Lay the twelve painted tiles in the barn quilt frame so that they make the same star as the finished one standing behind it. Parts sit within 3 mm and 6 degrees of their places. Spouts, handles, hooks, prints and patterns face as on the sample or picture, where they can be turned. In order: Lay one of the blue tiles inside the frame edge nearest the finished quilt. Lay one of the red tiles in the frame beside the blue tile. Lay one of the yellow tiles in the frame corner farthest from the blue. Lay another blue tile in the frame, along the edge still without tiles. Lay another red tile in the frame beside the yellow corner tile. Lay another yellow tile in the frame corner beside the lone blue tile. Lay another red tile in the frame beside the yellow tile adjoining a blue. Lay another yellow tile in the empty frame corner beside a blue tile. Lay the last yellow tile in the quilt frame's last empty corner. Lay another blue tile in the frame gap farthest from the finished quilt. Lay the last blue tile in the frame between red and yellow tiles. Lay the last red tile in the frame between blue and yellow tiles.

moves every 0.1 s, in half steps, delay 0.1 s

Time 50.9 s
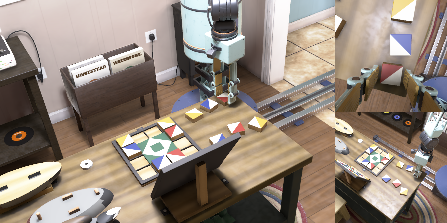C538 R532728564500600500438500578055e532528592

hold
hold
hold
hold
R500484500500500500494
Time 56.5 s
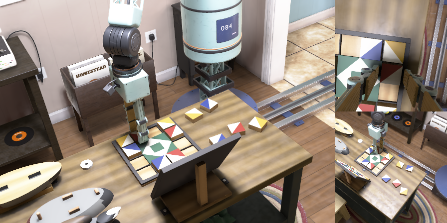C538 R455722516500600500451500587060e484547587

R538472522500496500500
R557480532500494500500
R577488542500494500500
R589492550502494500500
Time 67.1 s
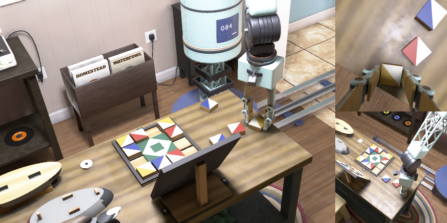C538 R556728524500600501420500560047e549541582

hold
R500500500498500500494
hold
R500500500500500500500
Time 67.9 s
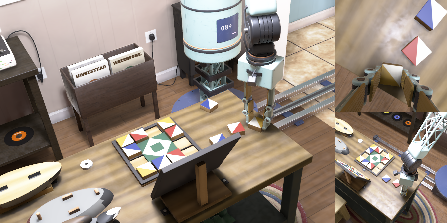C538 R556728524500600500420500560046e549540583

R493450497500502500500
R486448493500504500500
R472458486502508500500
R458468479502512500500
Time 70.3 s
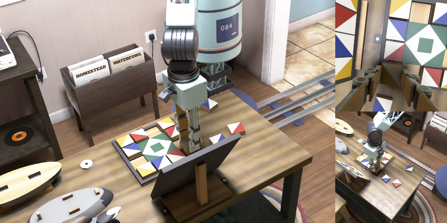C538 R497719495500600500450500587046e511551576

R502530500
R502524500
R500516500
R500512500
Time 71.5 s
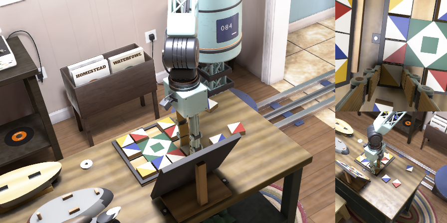C538 R497726495500600499451501587060e511555574

hold
hold
hold
R500488500
R502476502
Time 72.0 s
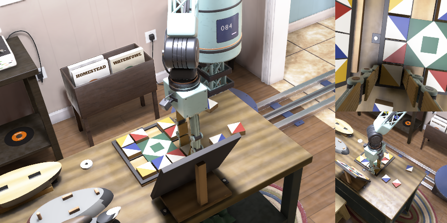C538 R497725495500600499451501587060e511554574

R512468506
R525472511502502500500
R550480523502506502500
R573490535502510502500
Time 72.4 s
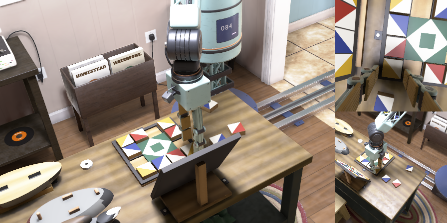C538 R502719497500600500453501588060e514549577

R585504538500512500500
R579510533500510500500
R560514528502508498500
R539512518
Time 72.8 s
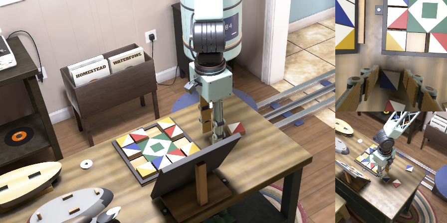C538 R518721504499600499460501591060e525544579

R516508509502502498500
hold
hold
hold
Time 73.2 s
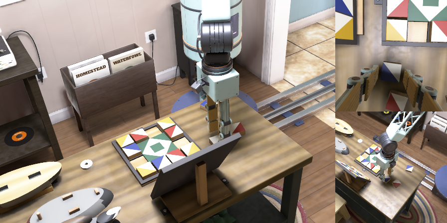C538 R520722505500600499460501592060e526545579

hold
R502510500
R502522502
R502528502
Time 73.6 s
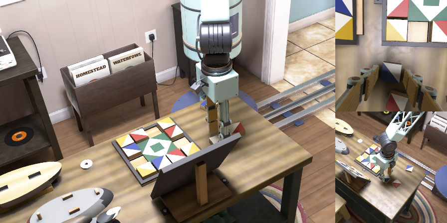C538 R521724505500600500460500592060e526546578

R500524500500500500483
R500514498
R500508500
hold
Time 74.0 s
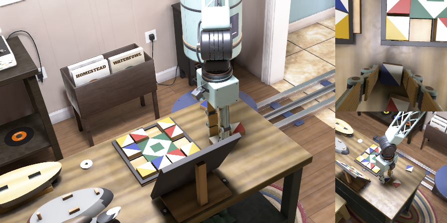C538 R521728505500600500460500592049e525549576

hold
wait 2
R500502500500500500494
hold
hold
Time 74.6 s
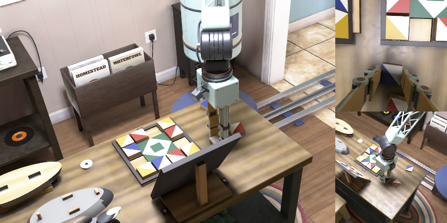C538 R521728505500600500460500592046e525548576

R500484500
R498466500
R494450501
R484448504
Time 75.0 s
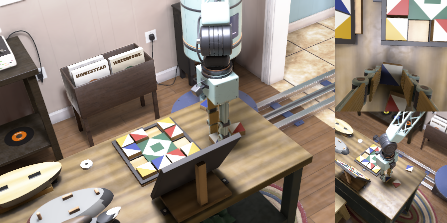C538 R520722505500600499460501592046e525544579

R469458509502498500500
R452468515502496500500
R431482522502496500500
R414490528500496500500
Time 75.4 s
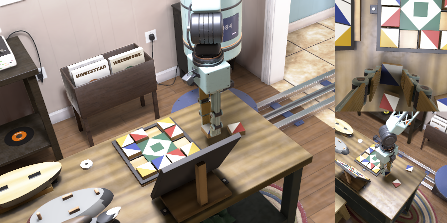C538 R511715508500600500458500591046e519539583

R402496530500496500500
R396500532500494502500
R393502533
R395504534502496502500
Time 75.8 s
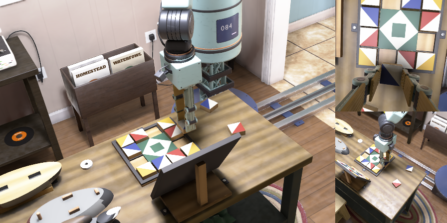C538 R490714515501600499455501589046e505537587

R401508533500496502500
R412514528500494502500
R429516522
R446518516501496504500
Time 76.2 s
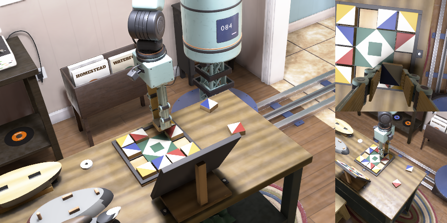C538 R471717521502600499452502588046e493539590

R466514512
R481512506
R492506502
R498502500
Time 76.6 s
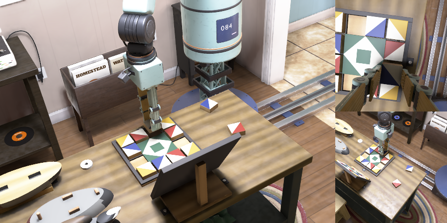C538 R466719522501600499451501587046e490540589

hold
R500500500500498500500
hold
hold
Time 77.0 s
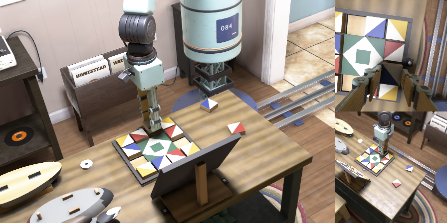C538 R466719523500600500450501587046e490540589

R500512500
R502522500
R502528500
R500524502
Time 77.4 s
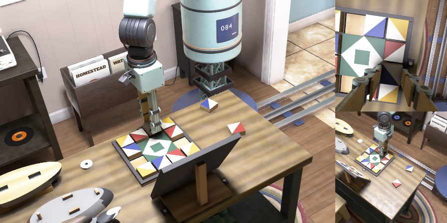C538 R466723522501600500450500587046e489543588

R500518500
R500512500
hold
R500502500
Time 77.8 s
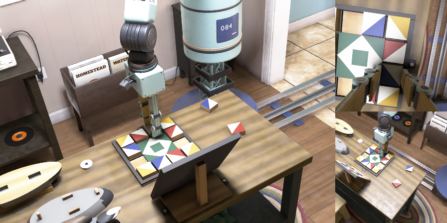C538 R466726523500600500450500587046e489544587

hold
hold
R500502500500500500513
hold
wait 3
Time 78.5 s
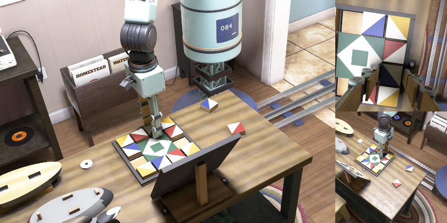C538 R466726523500600500450500587060e489545586

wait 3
R500488500
R500476502
R507466505
R517466511500498500500
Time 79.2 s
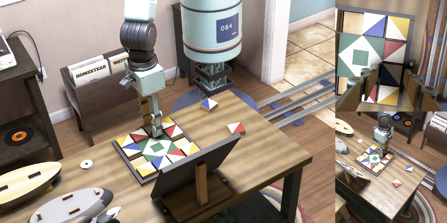C538 R466723523500600500451501587060e490542588

R533472521500494500500
R548480532500490500500
R567488542502488500500
R579492552502488500500
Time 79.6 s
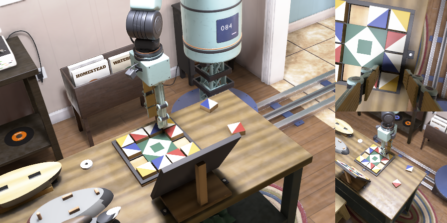C538 R474717528500600499446501584060e496534592

R584496553502486500500
R584500555502486500500
R582502553503488497500
R582504555503488497500
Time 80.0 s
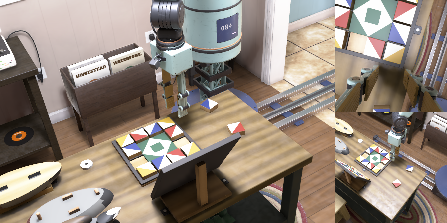C538 R492717539499600499438501579060e507528595

R582508555503488497500
R582512553502488498500
R572516545502488498500
R557518536503488497500
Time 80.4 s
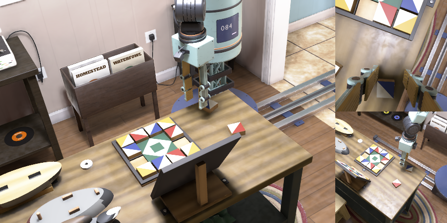C538 R508719550499600498432501573060e517525596

R539518526503492497500
R524512517503496497500
R510506508502498498500
hold
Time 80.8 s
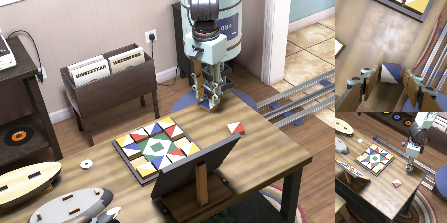C538 R516722555500600500428500569060e521526594

hold
hold
R500512500
R500524502
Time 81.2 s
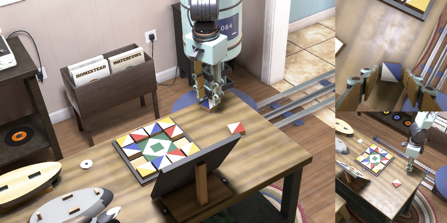C538 R516722555500600500428500569060e520526594

R500528500
R500522500500500500483
R500514500
R502510500
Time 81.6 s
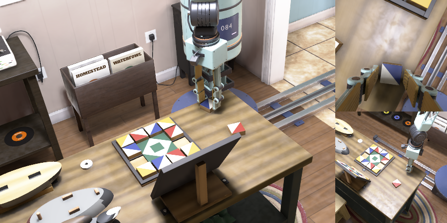C538 R516727555500600500428500569047e520530590

hold
R500502500
R500502500500500500494
hold
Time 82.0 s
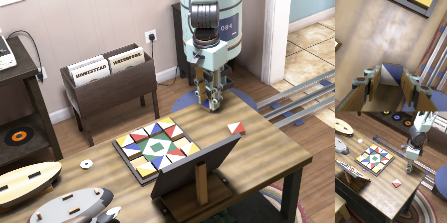C538 R516727555500600500428500569047e520530590

hold
hold
R500484500
R498466500
R498450498500496500500
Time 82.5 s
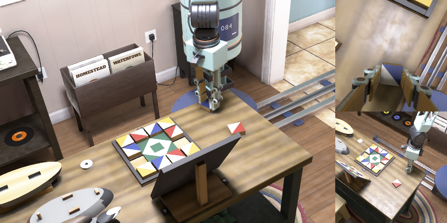C538 R516726555500600500428500569046e520528593

R496450491500490500500
R492458481500480500500
R486470472500472500500
R479482464502466500500
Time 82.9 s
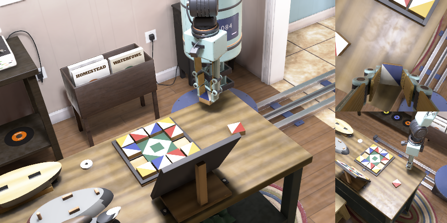C538 R515716553500600500421501561046e520522598

R475490452500464500500
R473498445500464500500
R470500441498464500500
R468500442498462500500
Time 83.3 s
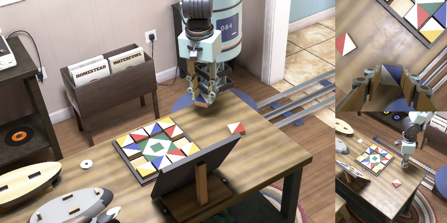C538 R510714543501600501408501539046e517525595

R468500442496462501500
R470500439496464501500
R470500439498464502500
R470502441498464502500
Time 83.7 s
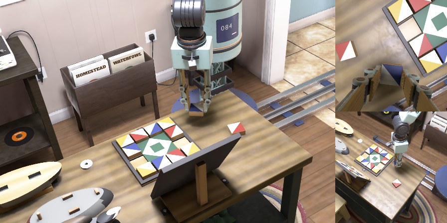C538 R503714530501600501401501512046e513531591

R468502442498462500500
R468500442496462501500
R468504440496464501500
R471508445496464501500
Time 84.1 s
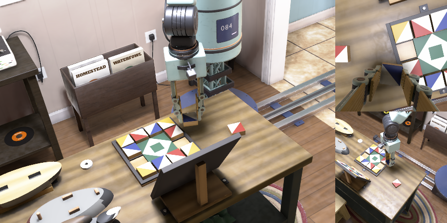C538 R497714518501600502401501484046e510537586

R474514450498464500500
R481518461496466501500
R485518471496468501500
R489516480496476501500
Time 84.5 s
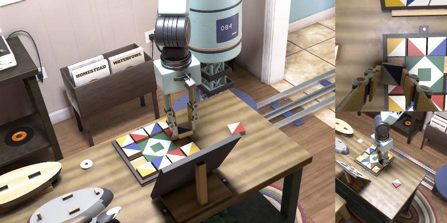C538 R492717508501600502409502459046e507544582

R493510489498486500500
R497506497
hold
hold
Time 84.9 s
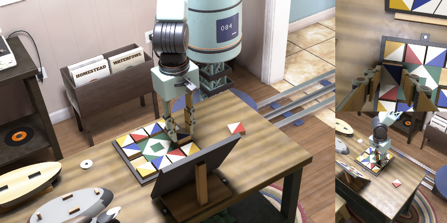C538 R491719506501600501413501451046e506545581

R502512500500500502500
R502522500
R500530500
R500524500
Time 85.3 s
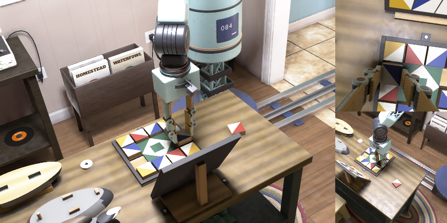C538 R491723506500600501413500451046e507548579

R500516500498498500500
R500512500
hold
hold
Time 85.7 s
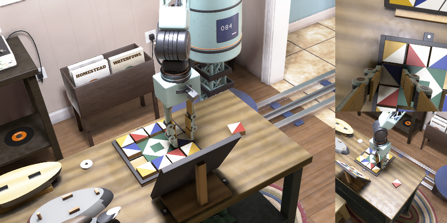C538 R491725506499600500413500450046e506549578

hold
R500502500500500500513
hold
hold
hold
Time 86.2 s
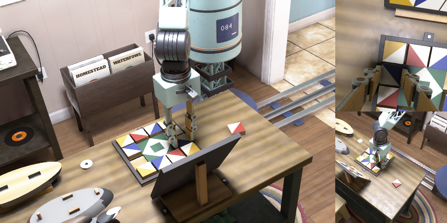C538 R491726506500600500413500450060e506549578

hold
hold
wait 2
R500488500
R502476502
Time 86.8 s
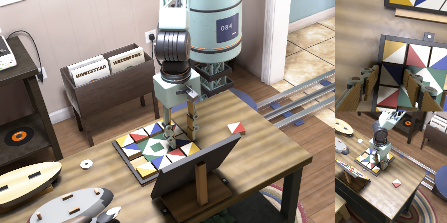C538 R491725506500600500413500450060e506549578

R509468502500502500500
R520468506500504500500
R537472510500508500500
R555478516502512500500
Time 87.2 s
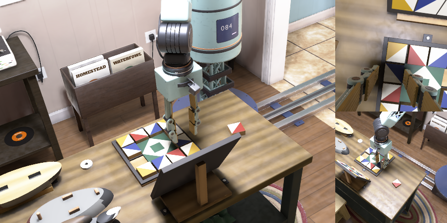C538 R495719507500600500412500453060e510543582

R574488520502514500500
R586494526502514500500
R592498526500514500500
R592504524500514498500
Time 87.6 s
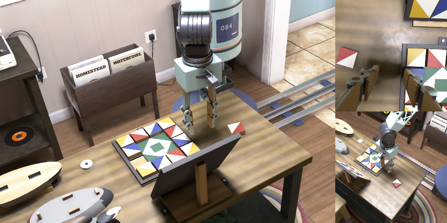C538 R512717512499600500407499462060e521539583

R592508526502514498500
R590512525502514498500
R579516523502514498500
R564516518502512498500
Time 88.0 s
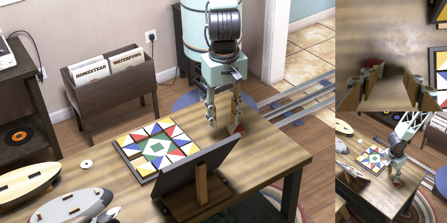C538 R530719517499600500404499472060e532537584

R544516513502508498500
R528514506502506498500
R511506504
hold
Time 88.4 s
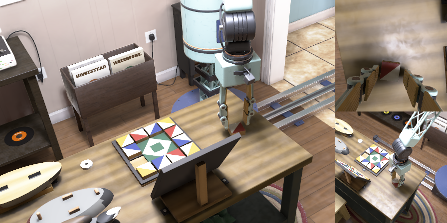C538 R537722519499600500403499477060e537538583

hold
hold
R500512500
R500522500
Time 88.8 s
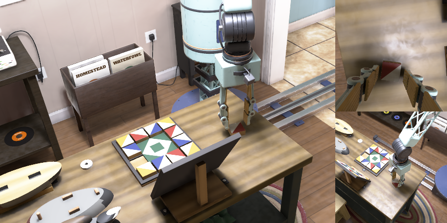C538 R537723519500600501403500477060e536539583

R500528500
R500524500500500500483
R500516500
R500510500
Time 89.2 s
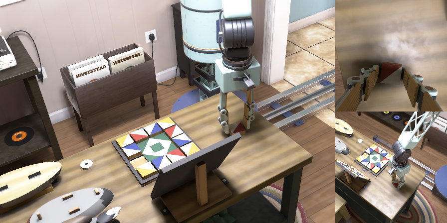C538 R537728519500600501403500477055e536542580

hold
hold
hold
R500500500500500500494
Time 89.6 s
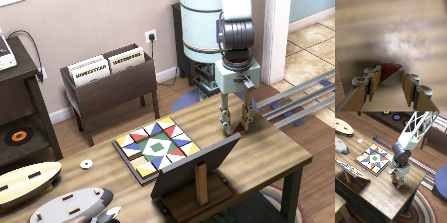C538 R537728519500600501403500477047e536542580

hold
hold
R500482500
R500464500
R494450499500498500500
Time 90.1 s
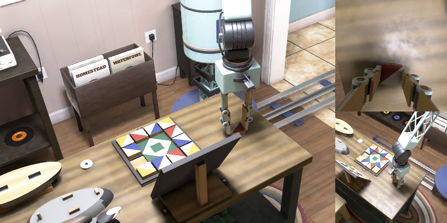C538 R537726519500600501403500477046e536540582

R487452495
R471458488500496500500
R455470481500494500500
R437484473502492500500
